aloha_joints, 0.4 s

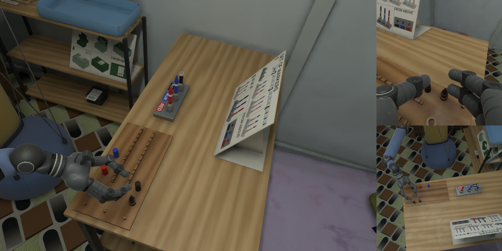R joints 13 11 19 89 -54 -39 109, 903 -356 123, 77 33 -55, 39 -92 0, 30, tips 0 -27 176, 15 26 178, -15 26 178. Torso joints 876. Base. Camera 1149 -723 886, -12 64 -76, 96 28 8
[0.222, 0.190, 0.327, 1.560, -0.946, -0.678, 1.898, 0.20, 0.000, -0.027, 0.176, 0.015, 0.026, 0.178, -0.015, 0.026, 0.178, 0.876, 0.000, 0.000, 0.000]

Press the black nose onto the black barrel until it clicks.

[0.226, 0.202, 0.324, 1.492, -0.918, -0.637, 1.838, 0.20, 0.000, -0.028, 0.176, 0.015, 0.026, 0.178, -0.015, 0.026, 0.178, 0.876, 0.000, 0.000, 0.000]
